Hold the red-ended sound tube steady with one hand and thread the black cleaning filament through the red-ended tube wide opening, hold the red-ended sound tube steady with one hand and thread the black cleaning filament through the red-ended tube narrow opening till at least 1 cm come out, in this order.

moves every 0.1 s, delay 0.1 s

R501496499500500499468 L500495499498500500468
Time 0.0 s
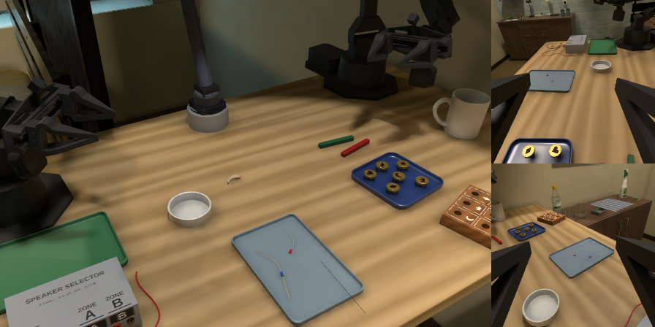C535 R450585396598515491490503401066 L565585456425517436437515577066

R504498497497498499500 L498497495500499499500
R510500495493496500500 L493501488502498498500
R519503491489492501500 L487506479504496497500
R528505487485489501500 L482509470506495496500
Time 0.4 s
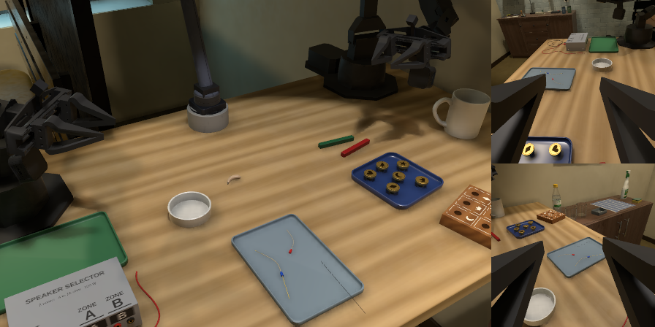C535 R452586395599516494494497400037 L563587453427520435436513576034

R534506482482487501500 L479511464507494495500
R538508479481486501500 L478512460508494495500
R540508478481486501500 L478512459508493494500
R542508477481486501500 L478512459508493494500
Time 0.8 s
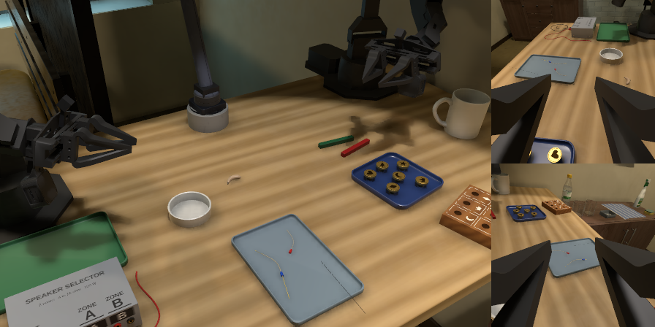C535 R462591389598519505510475404034 L556593443432531433432509573034

R543508477481486501500 L478511459507494494500
R544509477481485501500 L477512460507494494500
R545510477480485501500 L477511460506495495500
R545511477479485501500 L477511460506495495500
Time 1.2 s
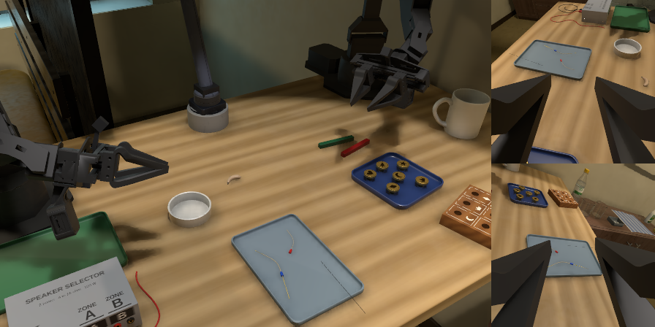C535 R475596382596525516526456414034 L549599431439542433428505569034

R545511476479485501500 L477511459506495494500
R546511475479485501500 L477511459506495494500
R546511475479485502500 L477511459506495494500
R546512475478485502500 L477511460506495494500
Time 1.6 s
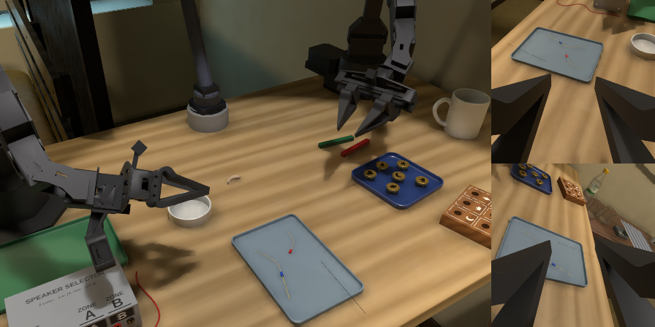C535 R489601375591532526541440431034 L541605419445552434424502565034

R545512476478485502500 L477511460506495494500
R545512475478485501500 L476510459505496493500
R545512476478485501500 L476510460505496492500
R544512476478485501500 L477511460505496492500
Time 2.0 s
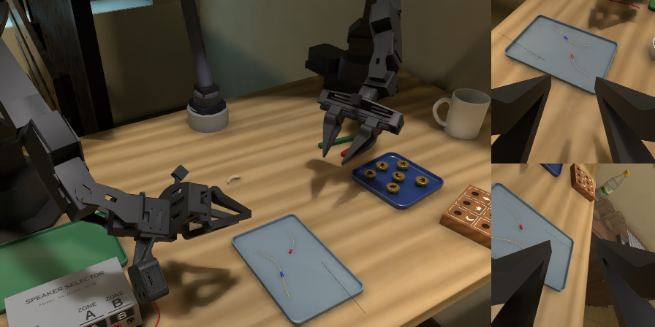C535 R502607368585542533553429454034 L534612407453562437419499559034

R543512477477485501500 L477512461506496492500
R542511478477485501500 L477513462507496492500
R541511479477485501500 L478515463507496492500
R539510480477485501500 L479516465507496492500
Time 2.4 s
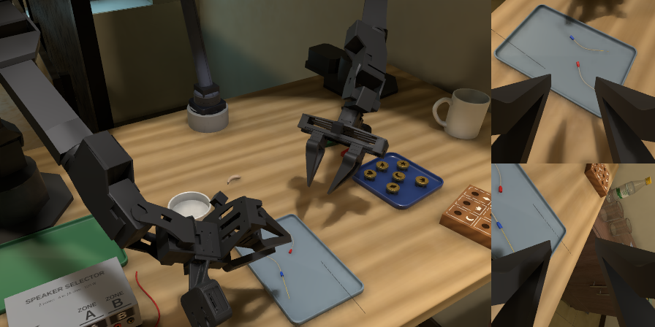C535 R515613361578552535561423480034 L527619396461571441415498553034

R537509481477484501500 L482515469505497493500
R535508483477484501500 L487511475503498495500
R534509484478484501500 L492505482
R534511485478485501500
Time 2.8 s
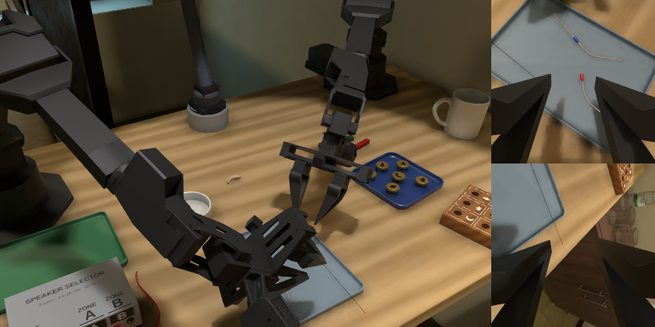C535 R526619355570563534564424509034 L522627388468578446414500550034

R533512488480486501500
R530513492483489500500 L498489495498500500500
R523508496488492499500 L498488496
R515501498
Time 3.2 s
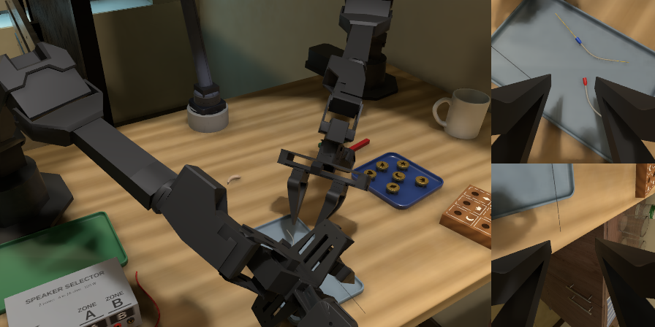C535 R534626352564570531564429530034 L522628387469578446414500550034

R509494498
hold
R504489498498499498480 L497489497498500501480
R504492500 L495492497
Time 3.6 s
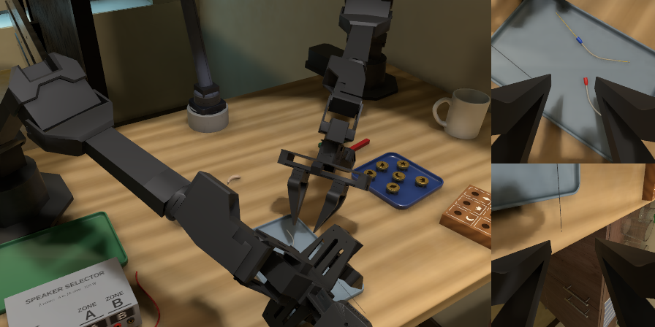C535 R535628352563571531563430533031 L523627387469578446414500550031

R506498503 L492498497497500502500
R508506507499500499500 L488507496497500503500
R511514511 L485515496496500504500
R512517514500500500500 L486520498
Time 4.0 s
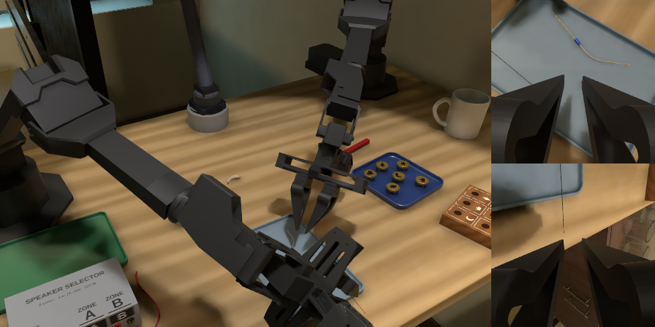C535 R537630353563572530563430533014 L520631386468577445413499550014

R512515513500500500500 L489518498497501504500
R510509509 L493511498
R508501504499501499500
hold
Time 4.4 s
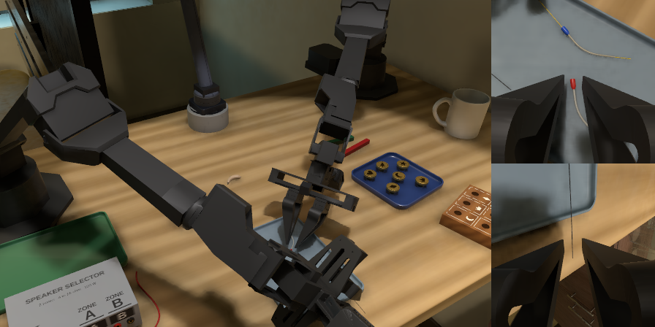C535 R539637357561573531565431533014 L518638386465575444414498551014

hold
hold
R506491499 L499494496498499501500
R507493499498501498500 L499495495497499501500
R508494500 L499497495
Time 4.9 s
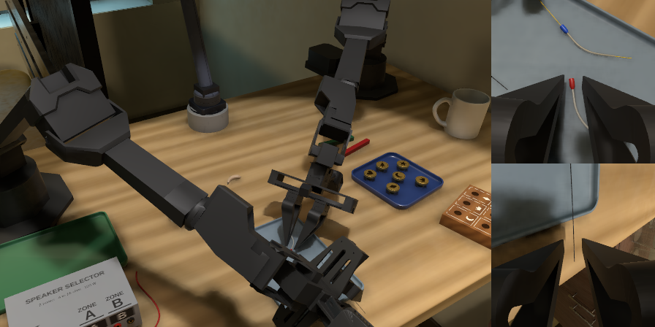C535 R539638357561573531565432532014 L518638386465575444414497551014

R509493500498501497500 L498497495497500501500
R509492500
L498495497
R507489499
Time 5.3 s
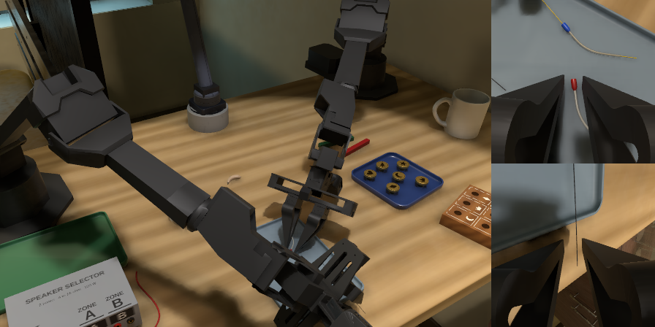C535 R540639357561573530566432532014 L518639386465574443414498551014

hold
R506488499499500497486 L499494498499500501486
hold
hold
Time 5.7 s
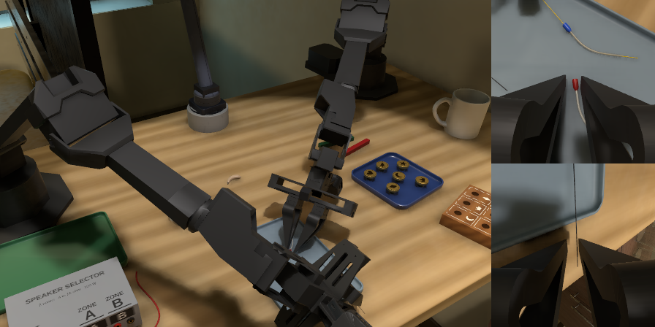C535 R540639357561573529566432532000 L518639385465574443414498550004

hold
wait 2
R506474498498500496500 L497477496497500501500
R507461497497500495500 L497461495495499502500
R506449497 L497449495
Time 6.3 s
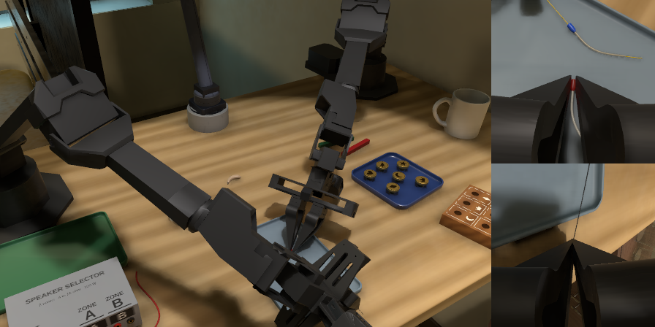C535 R540639357561573529566432532000 L518639385465575443414497550003

R505439498 L497438496
R503436498 L496430497494499505500
R501440498495500495500 L495430498495497510500
R495445498494502498500 L495436500497495515500
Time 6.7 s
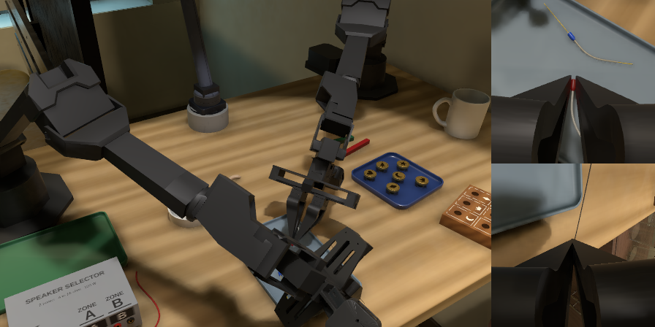C535 R540631357561573529566432532000 L518632386465574443413496549003

R489447498493503500500 L496444502499492519500
R482450500493504502500 L498451504500491522500
R477453502493505504500 L498454505501489523500
R474456503492506505500 L497454506501489524500
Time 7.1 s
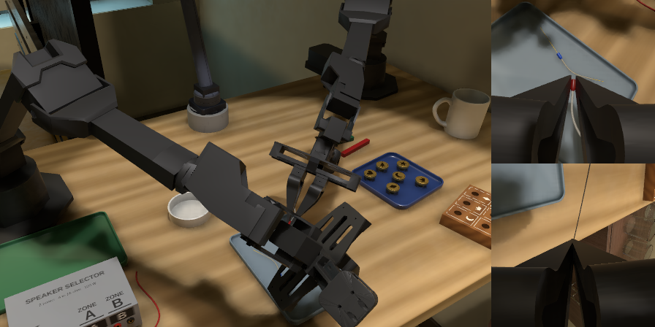C535 R535622356559577523570436532000 L516624388456569443412478542003

R472458504492506505500 L495455507501489524500
R471461505492505504500 L494456509500490524500
R471462505492505504500 L494458510500490524500
R471465506492506504500 L495459510501489524500
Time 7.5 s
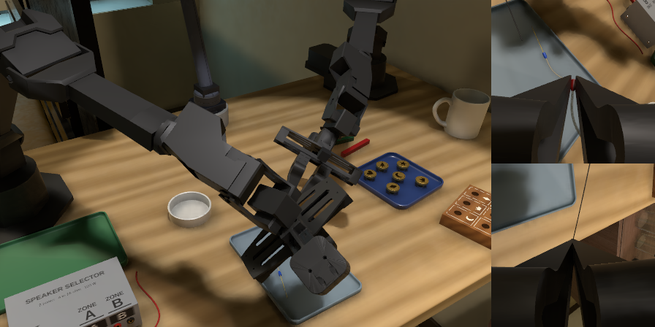C535 R526616358553584515578445531000 L515619391447561442416455530003

R471467508491506505500 L496460509501489524500
R474470511491506505500 L497460508501489524500
R477473514492505504500 L498460507501489524500
R483476515493503502500 L499461506501490521500
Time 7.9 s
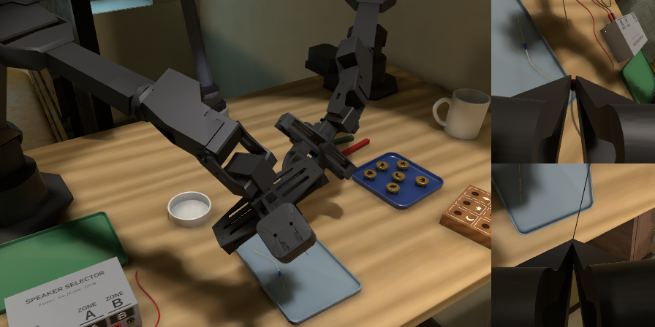C535 R516611360545589506585455527000 L513615395440551439426435518003

R488479515495502500500 L500463504500491517500
R494481511 L500467502499494512500
hold
hold
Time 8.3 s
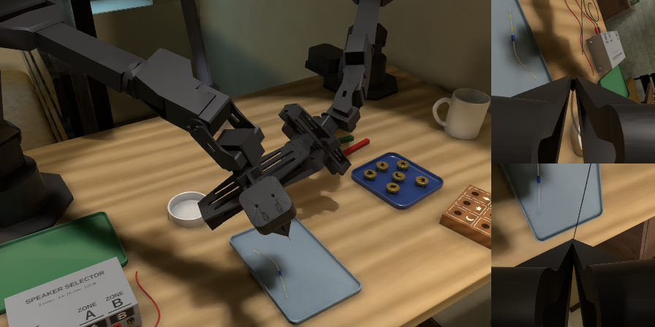C535 R513610364542591502587459527000 L512612396438544436436424509003

L500472499
R500483500
R500485503499502497500
R499487506500503497500
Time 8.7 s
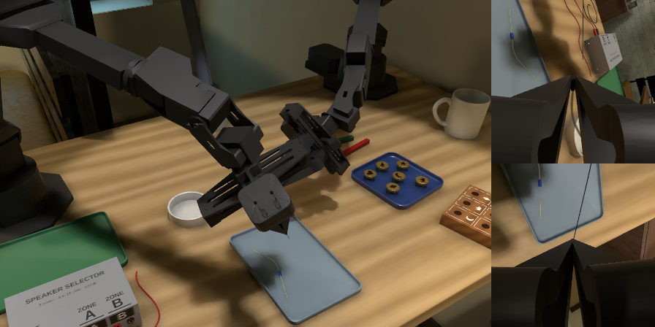C535 R512610365542591501588460526000 L512612396438544436437423508003

R499489508500504497500
R499490510500504497500
R499488508500504497500
R500486505500503497500
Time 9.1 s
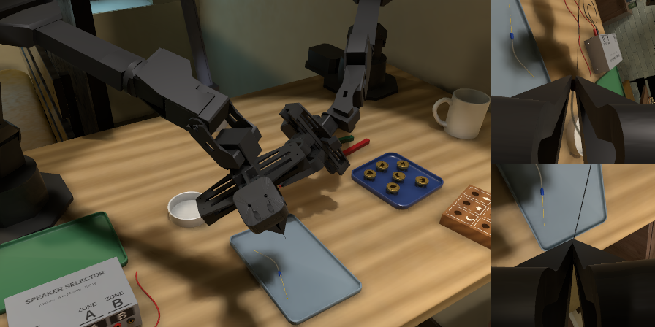C535 R511612367541591502589460521000 L512612396438544436437423508003

hold
R501483500499501496500
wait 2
R502485501498500497500
R503486502497499497500
hold
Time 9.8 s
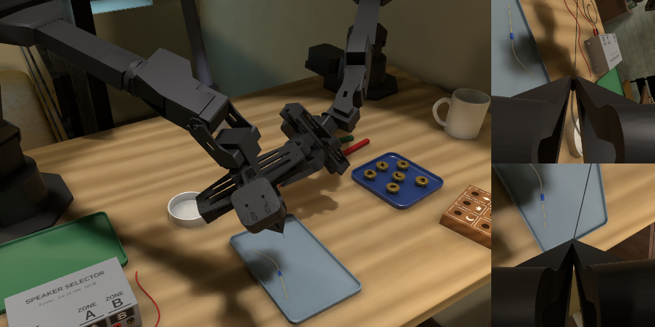C535 R511612368541591502590460519000 L512612396438544436437423508003

R503486502498500497500
R502486501499501497500
hold
hold
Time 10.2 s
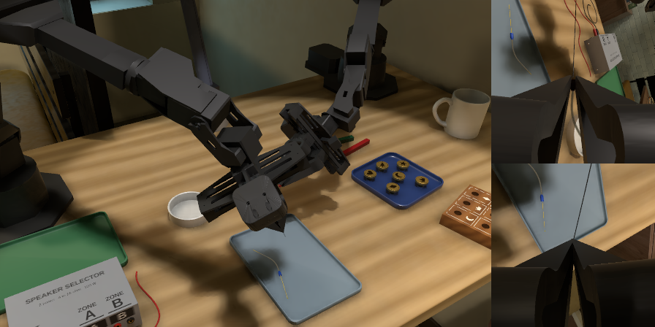C535 R512612368540591501590460519000 L512612396438544436437423508003

R502487501
hold
R502487502499500498500
R502487503
R502488505
R503487505500499498500
R503487505
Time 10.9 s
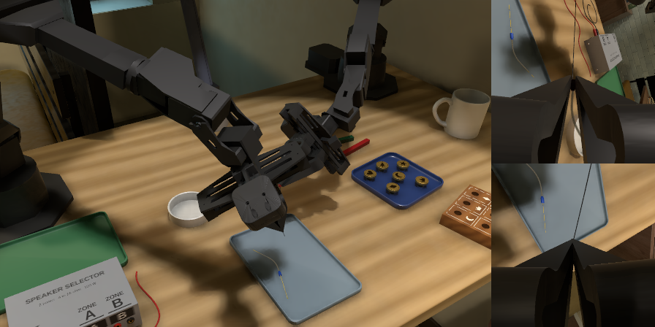C535 R512613369540592501590461519000 L512612396438544435437423508003

R502487503
hold
hold
R502485504498500497500
R501484507
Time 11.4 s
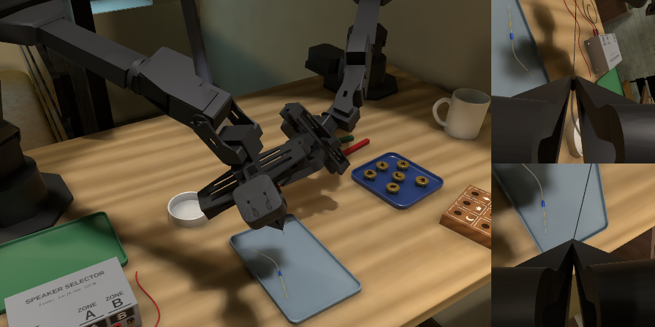C535 R511613370539592502590461519000 L512612396438544435437423508003

R501483512
R501482515497500497500 L500473499
R502483517
R502484517497500497500
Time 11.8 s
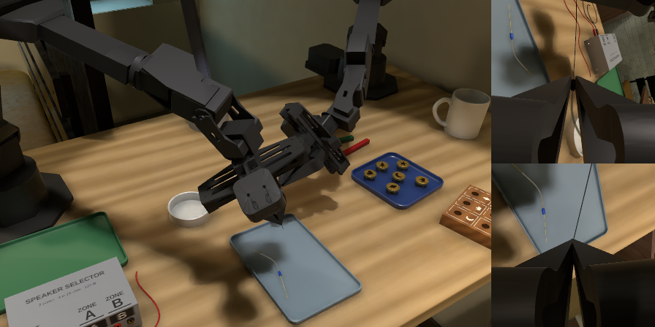C535 R511613373538592501591462518000 L512612396438544435437423508003

R502484518497500498500
R501484517
R501484517497500498500
R501484517
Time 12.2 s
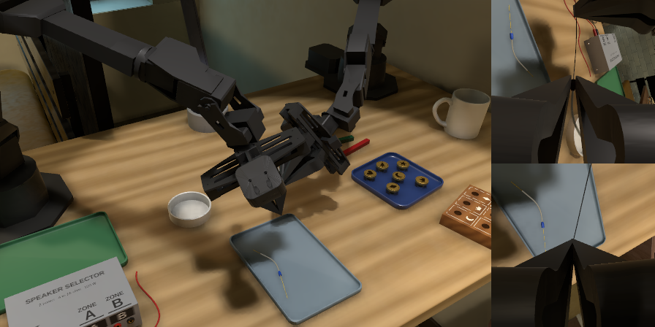C535 R511613379537593500591464518000 L512612396438544435437423508003

R501484515497499497500
R501484512
R501484508
R501484504498500497500
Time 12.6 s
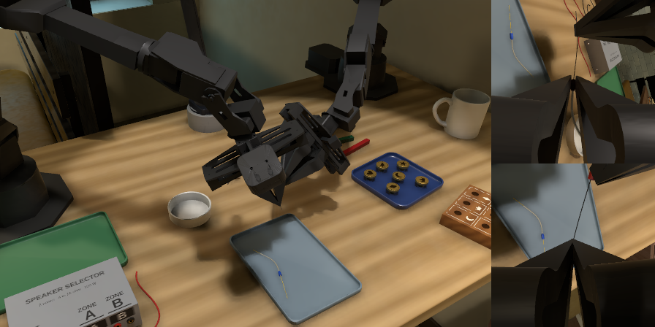C535 R511613383536593499591465520000 L512612397438544435437423508003

hold
hold
R502486502498500497500
R504487505
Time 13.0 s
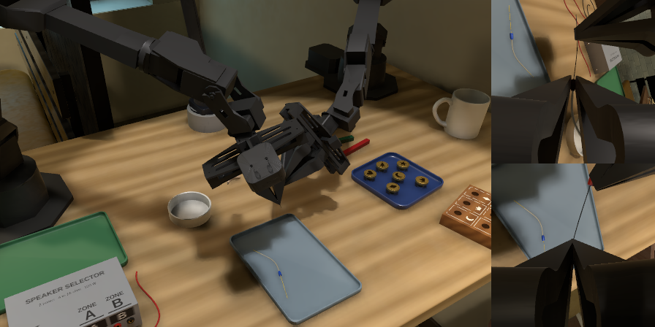C535 R511613383536593498592465519000 L512612397438544435437423508003

R505487509497501497500
R505487512496501498500
R505487512
R505487510496500498500
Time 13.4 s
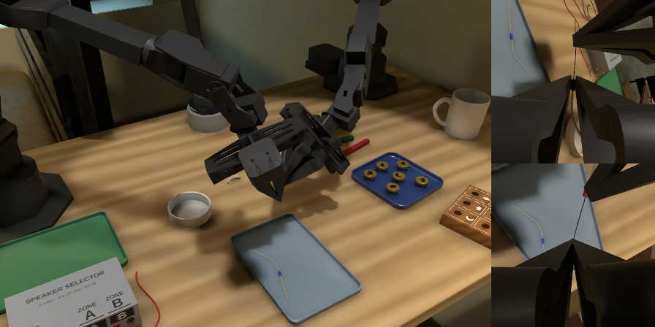C535 R512613386535594495592466518000 L512612397438544435437423508003

hold
hold
hold
hold
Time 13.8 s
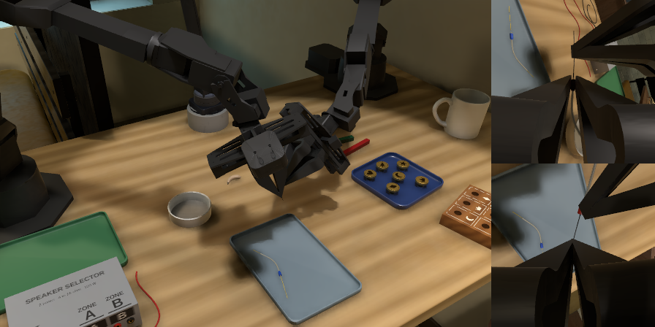C535 R512613388535594493593467519000 L512612397438544435437423508003

R503487500499500497514
hold
hold
hold
hold
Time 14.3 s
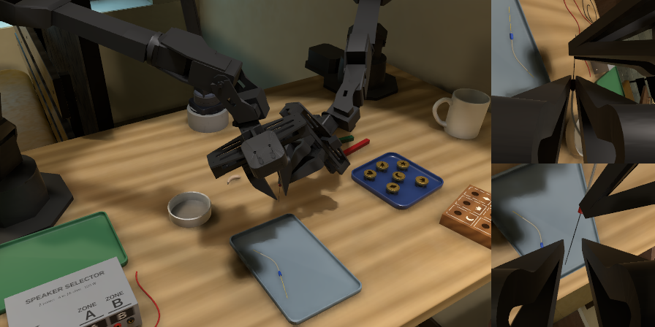C535 R512613387535594493593467519014 L512612397438544435437423508003

hold
R495476501500499497526 L500474499495500502509
R485466501
R468458501 L500474499
R451458499499501496500 L500475499496500501500
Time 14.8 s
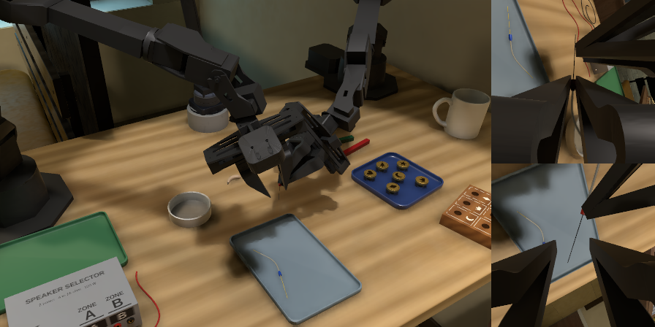C535 R509609388534594494592467520034 L512612396437543435437423509004

R438469497 L502479497496501497500
R432480496 L503483494495503492500
R431490495 L505487489493505487500
R433495495 L506494486492507482500
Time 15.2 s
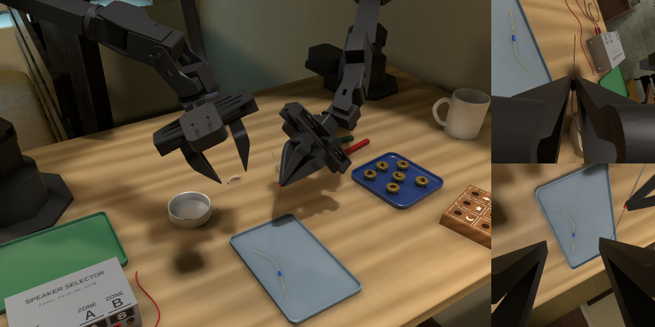C535 R488603387535593493592467520040 L513611396439547436432428512004

R442497496 L508504483492508478500
R453496497 L509509482493508476500
R471495499 L510509481493509476500
L510509481493509476500
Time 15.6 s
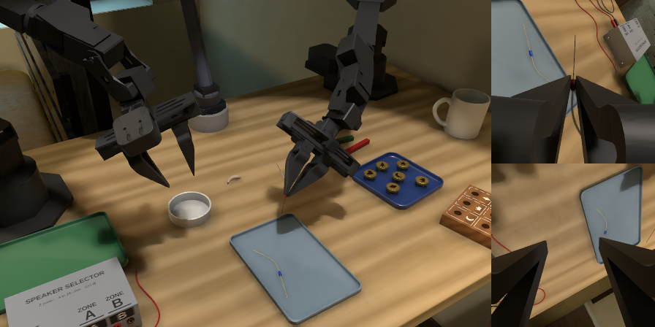C535 R472604386535593493592466519040 L515616391446557438418447522004

R495494500 L510510481492509476500
L510511481492508476500
L508512482493508476500
L506512483493509476500
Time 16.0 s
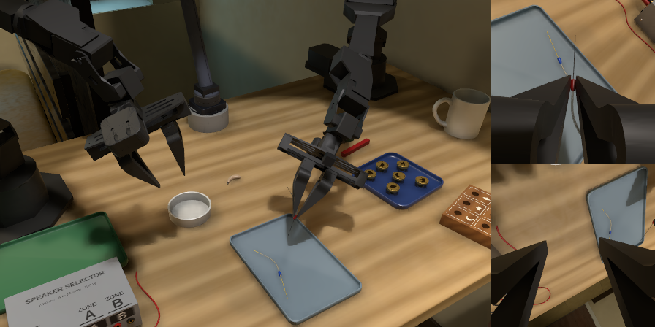C535 R471604386536593493592466519040 L519623386457567439410472532004

L504513485493509476500
L504514486493509477500
L503516488494507481500
L502517491495505486500
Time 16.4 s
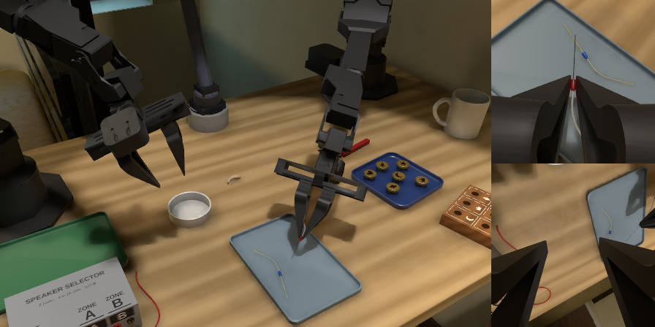C535 R471604386536593493592466519040 L521632383470574440409497542004

L501512493
L500505494
L499498494
L498494494
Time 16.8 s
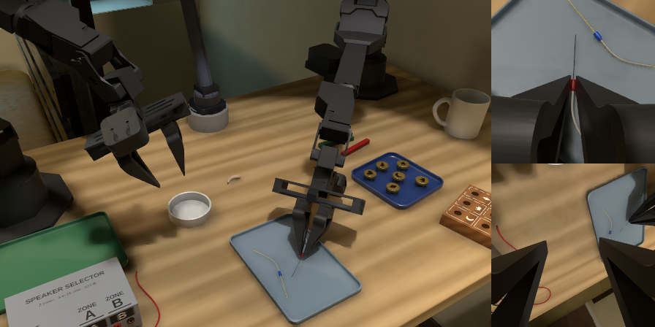C535 R471604386536593493592466519040 L522639382474575440410504544004

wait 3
L498485495
L498482495496500501500
L498481495
hold
hold
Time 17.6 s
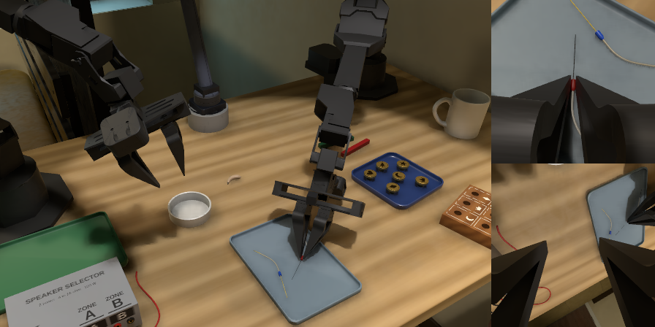C535 R471604386536593493592466519040 L522639381474575439410504544004

L498482495496500501510
L498482495496500501508
hold
hold
L498481496
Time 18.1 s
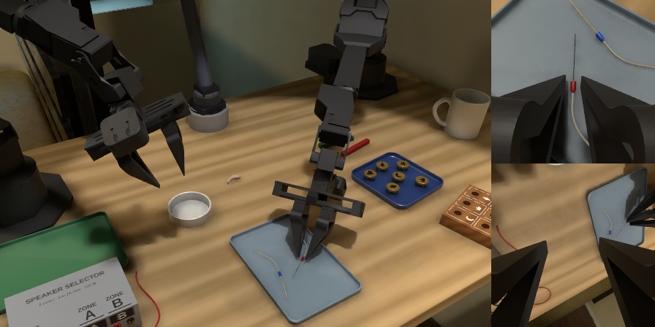C535 R471604386536593493592466519040 L522639381474574439410505544012

L498471496496500502500
L498460495495500502500
L498449496
L499437498495500502528
L500426501
L502422507
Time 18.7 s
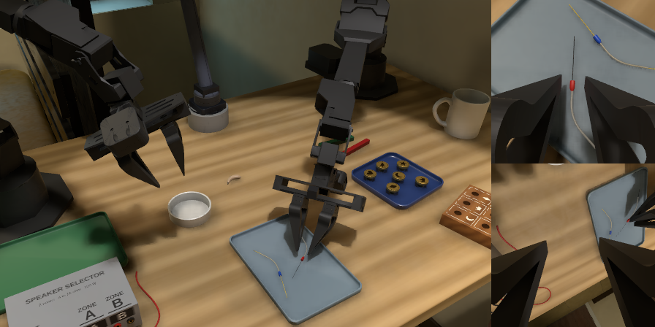C535 R471604386535593493592466519040 L522633382474575440410504544027

L507424521
L513429537
L517433548496500501500
L518437553
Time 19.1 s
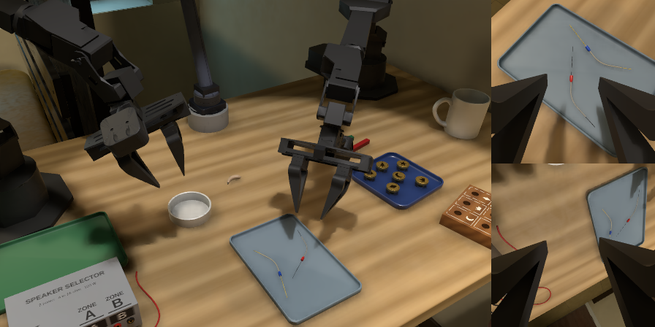C535 R470604386535593493592466519040 L526618392474575439410504544040

L517445548
L514453539
L509463524
hold
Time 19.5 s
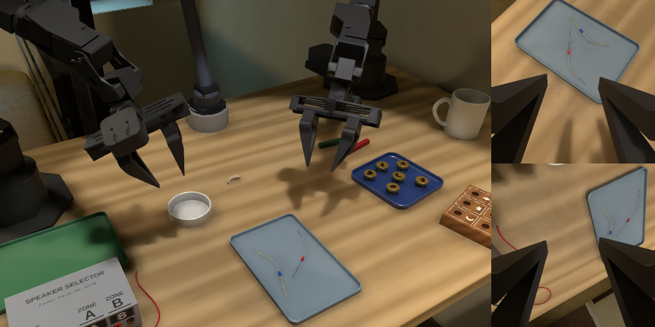C535 R470604386535593493592466519040 L530609406474575439410504544040

hold
hold
L501478500
hold
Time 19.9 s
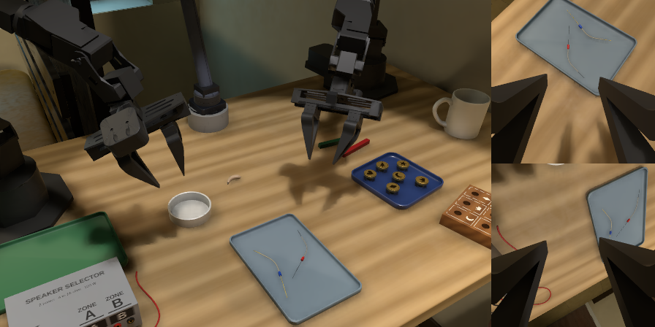C535 R470604386535593493592466519040 L530608407474575439410504544040

L501477499
hold
hold
hold
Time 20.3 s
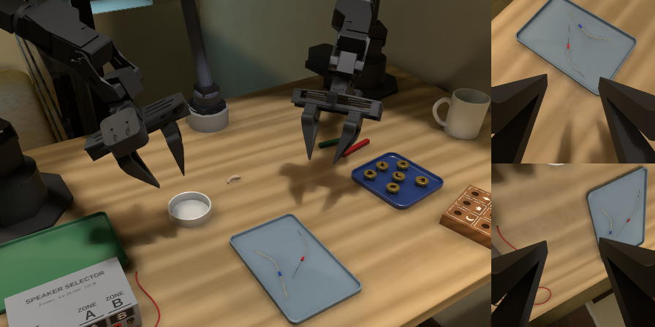C535 R470604386535593493592466519040 L531608407474575439410504544040

hold
hold
hold
hold
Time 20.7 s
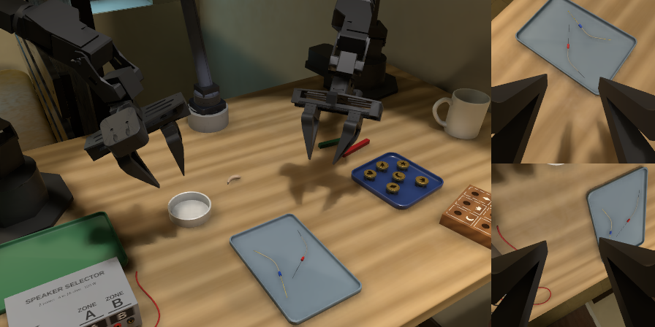C535 R470604386535593493592466519040 L531608407474575439410504544040

done
